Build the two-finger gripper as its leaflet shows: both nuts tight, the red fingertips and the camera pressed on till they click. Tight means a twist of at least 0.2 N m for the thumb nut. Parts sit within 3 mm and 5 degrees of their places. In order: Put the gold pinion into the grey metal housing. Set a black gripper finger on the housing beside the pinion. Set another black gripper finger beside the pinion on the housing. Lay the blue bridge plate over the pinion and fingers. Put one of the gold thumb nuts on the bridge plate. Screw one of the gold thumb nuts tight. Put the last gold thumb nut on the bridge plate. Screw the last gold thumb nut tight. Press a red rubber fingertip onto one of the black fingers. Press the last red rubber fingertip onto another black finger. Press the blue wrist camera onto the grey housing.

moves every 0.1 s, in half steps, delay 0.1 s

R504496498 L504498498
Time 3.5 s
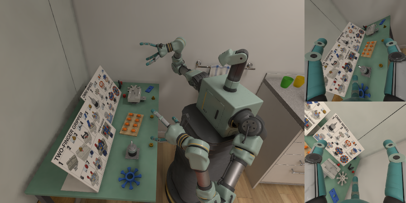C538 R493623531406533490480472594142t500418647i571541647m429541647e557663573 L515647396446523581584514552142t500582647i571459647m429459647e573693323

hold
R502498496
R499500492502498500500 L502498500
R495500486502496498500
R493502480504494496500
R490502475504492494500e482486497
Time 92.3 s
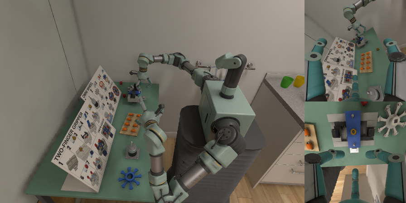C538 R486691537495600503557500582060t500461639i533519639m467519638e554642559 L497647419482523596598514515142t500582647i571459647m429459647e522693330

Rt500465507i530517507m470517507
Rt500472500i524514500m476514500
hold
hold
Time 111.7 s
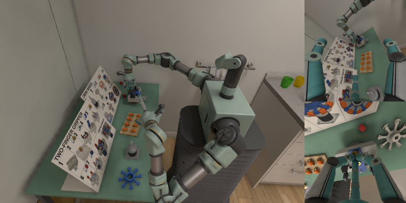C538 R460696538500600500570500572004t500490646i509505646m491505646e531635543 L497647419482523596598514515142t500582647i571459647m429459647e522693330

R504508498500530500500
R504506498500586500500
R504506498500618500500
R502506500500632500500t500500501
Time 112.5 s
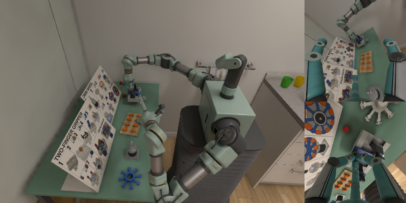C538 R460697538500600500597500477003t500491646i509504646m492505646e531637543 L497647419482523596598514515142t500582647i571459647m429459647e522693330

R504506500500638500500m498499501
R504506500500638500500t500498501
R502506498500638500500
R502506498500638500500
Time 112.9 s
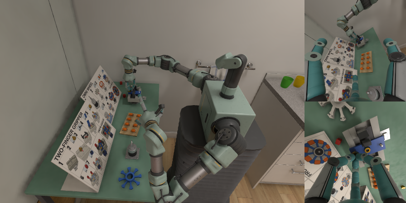C538 R460697538500600500547501412003t500491647i509504646m492505646e531641543 L497647419482523596598514515142t500582647i571459647m429459647e522693330

R502506500500638500500i500503501m497499501
R504506500498638500500
R504506500498638500500t500498501
R504506500498638500500m497500501
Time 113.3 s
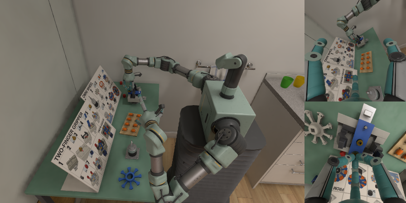C538 R460697538499600500466500406003t500490647i508505646m492504647e531643543 L497647419482523596598514515142t500582647i571459647m429459647e522693330

R502506500500638498500
R502506498500636498500t500497501
R502506498500634498500
R504506498500618500500i501503501m497501501
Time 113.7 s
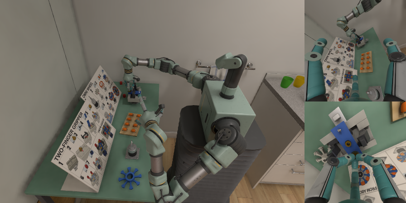C538 R460697538500600500407500463003t500490647i508505647m491504647e530646542 L497647419482523596598514515142t500582647i571459647m429459647e522693330

R504506500500598500500
R504506500500560500500
R504506500500530500500i502502501m498502501
hold
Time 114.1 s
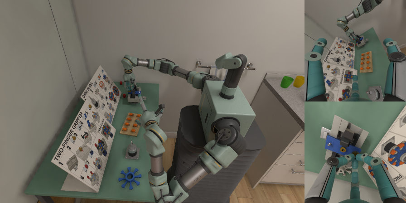C538 R460697538500600500401500513004t500490646i508505646m491504646e530648542 L497647419482523596598514515142t500582647i571459647m429459647e522693330

hold
Ri502502501
R502506498500496500500m498502501
R502498498500472500500
R502492498500442500500
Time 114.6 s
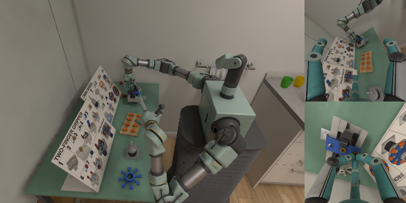C538 R460697538500600500401500516004t500490646i508506646m491504646e530649542 L497647419482523596598514515142t500582647i571459647m429459647e522693330

R502490500500408500500i503501501
R504492500500386500500i501499500m500501500
R504494498500372500500t500501500i499498500m501499500
R504494498500366500500t500502499
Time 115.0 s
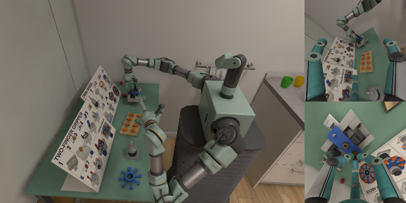C538 R460696538500600500405500468009t500488647i510507647m489506647e530646542 L497647419482523596598513515142t500582647i571459647m429459647e522693330

R502496498500364500500
R502496498500364500500m501500499
R502498498500366500500
R504496498500366502500m501500500
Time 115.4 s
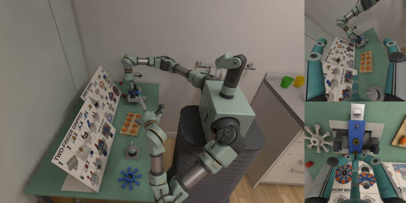C538 R460696538500600500451500413005t500489647i509505647m490505647e531643543 L497647419482523596598514515142t500582647i571459647m429459647e522693330

R504496500500366502500
R504496500500366502500
R502496498502366500500
R502496498502364500500
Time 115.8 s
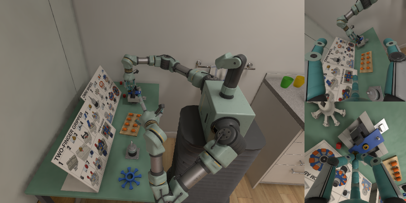C538 R460696538500600500542500409005t500490646i509505647m491505647e531640543 L497647419482523596598514515142t500582647i571459647m429459647e522693330

R502496496500364500500
R504496498500366500500
R504496498500366500500
R504498500500366500500
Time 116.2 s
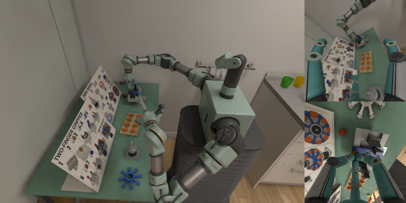C538 R460696538500600500596500471004t500490646i509505647m491505647e531637543 L497647419482523596598514515142t500582647i571459647m429459647e522693330

R502496498500364500500
R502498498500368500500
R502498498500384500500
R502502498500412500500
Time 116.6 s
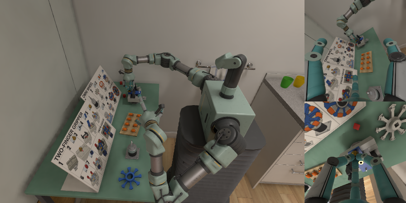C538 R460696538500600500590500543004t500490646i509505647m491505647e531635543 L497647419482523596598514515142t500582647i571459647m429459647e522693330

R502506498500470500500
R504512498500530500500
R504510498500586500500
R504510498500618500500
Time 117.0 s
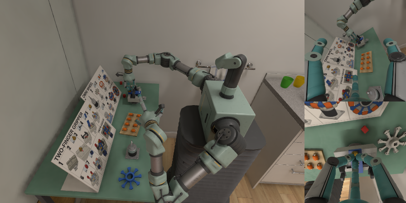C538 R460697538500600500564500577004t500490646i509505647m491505647e531635542 L497647419482523596598514515142t500582647i571459647m429459647e522693330

R502508498500632500500i500501500e494524496
R502508498500636500500m499499500e498528498
R502508498500638500500e494526496
R504508500500638500500i499501500m498499500
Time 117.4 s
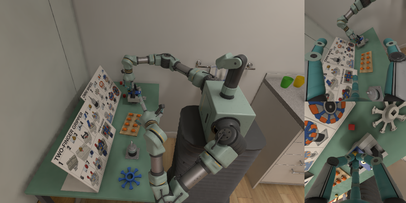C538 R460697538500600500600500508004t500490646i509505647m492506646e531637543 L497647419482523596598514515142t500582647i571459647m429459647e522693330

R504508500500638500500
R502508500500638500500m498498500
R502508498498638500500
R502508498498638500500
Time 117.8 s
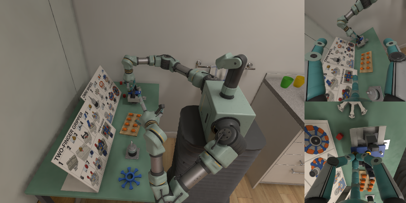C538 R460697538500600501572501431004t500490646i509505646m491505646e531640543 L497647419482523596598514515142t500582647i571459647m429459647e522693330

R502508498500638500500m499500501
R502508498500638498500t500500501m500501501
R502508498500636500500
R502508500500636500500i498502501
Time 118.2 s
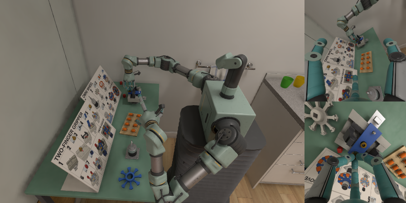C538 R460697538500600500496500400004t500490646i510505646m491504646e531642543 L497647419482523596598514515142t500582647i571459647m429459647e522693330

R504508498500638500500
R504508498498638500500
R504508498498638500500t500499500m500501500
R502508500498634500500
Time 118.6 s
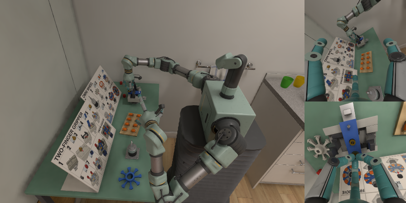C538 R460697538500600500423500436003t500490647i508505647m491504647e531645543 L497647419482523596598514515142t500582647i571459647m429459647e522693330

R502508500500620498500
R502508500500596498500
R502508500500560500500t500498501
R504508500500530500500i500503501m500502501
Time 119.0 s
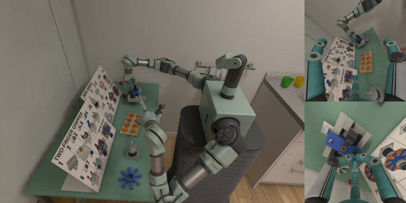C538 R460697538500600500400500504003t500490646i508504646m491505646e530647542 L497647419482523596598514515142t500582647i571459647m429459647e522693330

Ri501504501
hold
hold
R502500500500472500500
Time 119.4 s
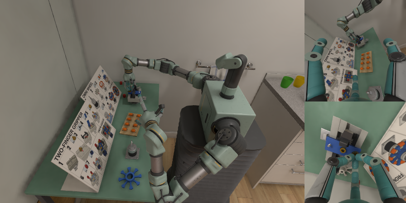C538 R460697538500600500401500516003t500490646i508504646m491505646e530648542 L497647419482523596598514515142t500582647i571459647m429459647e522693330

R502492500500442500500i502503501
R502490500500406500500
R504492498500384500500i501501500
R504494498502370500500t500501500i500498500m500499500
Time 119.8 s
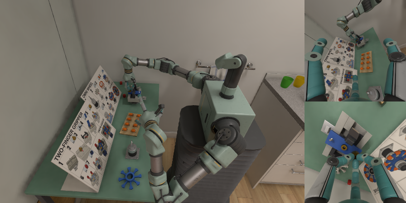C538 R460696538500600500401500487006t500489647i509507647m491506647e530646542 L497647419482523596598513515142t500582647i571459647m429459647e522693330

R504496498502366500500
R502494498500366500500t500501499m500499499
R502496498500366500500
R502496498500366500500
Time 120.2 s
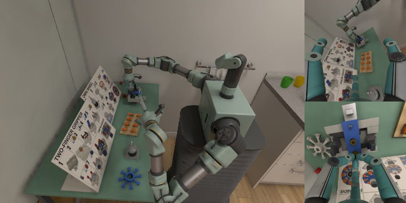C538 R460696538500600500442500418005t500490647i509506647m491506647e531643543 L497647419482523596598514515142t500582647i571459647m429459647e522693330

R504498500500364500500
R504496500500364500500
R504496498500366500500
R502496498500366500500
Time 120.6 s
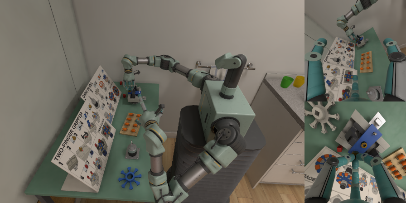C538 R460696538500600500523500403005t500490646i509505647m492505646e531640543 L497647419482523596598514515142t500582647i571459647m429459647e522693330

R502496498500366500500
R502496498500364500500
R502496498500364500500
R504498498500364500500
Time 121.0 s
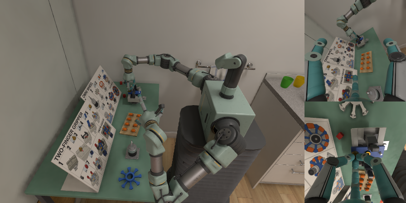C538 R460696538500600500588500452005t500490646i509505647m492505646e531637543 L497647419482523596598514515142t500582647i571459647m429459647e522693330

R504496498500366500500
R504496498500366502500
R502496498500370500500
R502500500500384500500
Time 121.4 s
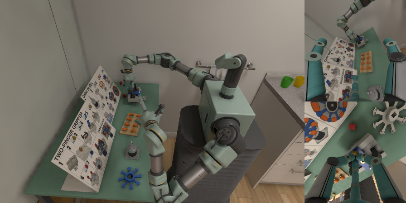C538 R460696538500600500597500523005t500490646i509505647m492505646e531635543 L497647419482523596598514515142t500582647i571459647m429459647e522693330

R502502498500410500500
R504508498500470500500
R502510498500532500500
R504510498500586500500i500499499e492526497
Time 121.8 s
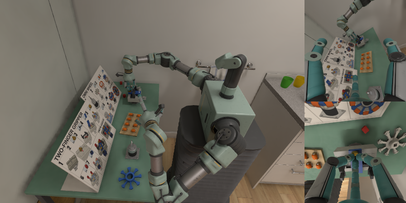C538 R460697538500600500561500579004t500490646i509506647m492505646e531634543 L497647419482523596598514515142t500582647i571459647m429459647e522693330

R504510498500616500500e492528497
R504510498498632500500e496522498
R502508500500638500500i500501501e492518495
R502508500500638500500t500501500i497500499m501498499
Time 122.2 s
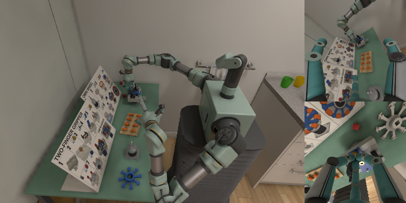C538 R460697538499600500596501529004t500490646i509504646m492506646e531637543 L497647419482523596598514515142t500582647i571459647m429459647e522693330

R502508500500638498500t500504498i493497497m505495497
R504508498498638500500t500505498i492496496m507495496
R504508498498638500500i493497497m506496497
R504506498500638500500
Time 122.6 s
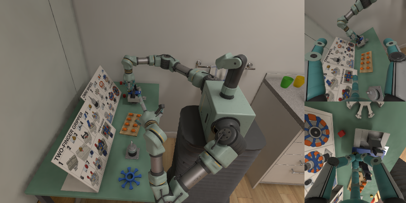C538 R460697538500600500590500457000t500492645i508504645m494504645e531639543 L497647419482523596598514515142t500582647i571459647m429459647e522693330

R504506498500638498500m504497498
R502506496500638498500t500503499i495498498
R502506498500636500500t500502499i495499498m503498498
R502506498500636500500i496499499m502498499
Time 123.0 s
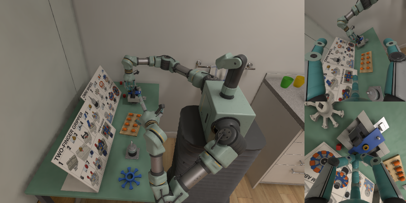C538 R460697538500600500528500404000t500492645i508503645m494504645e531641543 L497647419482523596598514515142t500582647i571459647m429459647e522693330

R502506498500638500500t500501500i497500499m501499499
R502506498498638500500
R502506498500638500500
R502506498500638500500t500501500m501499500
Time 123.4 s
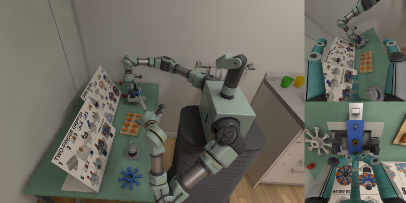C538 R460697538500600500438500421000t500492645i508503645m494504645e531644543 L497647419482523596598514515142t500582647i571459647m429459647e522693330

R502506498500634500500t500499500i498500500
R502508498498618500500m501499500
R504508498498596500500i499500500m500499500
R504508498500560500500
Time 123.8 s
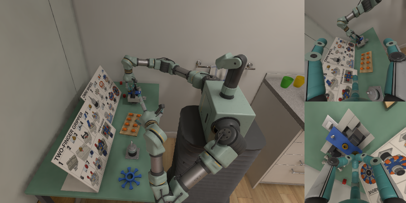C538 R460697538500600500400500490000t500491645i508503645m494504645e530647542 L497647419482523596598514515142t500582647i571459647m429459647e522693330

R504508498500530500500t500501500i498500499m501499499
Rt500502500i497500499m502499499
hold
Ri496499498m503498498
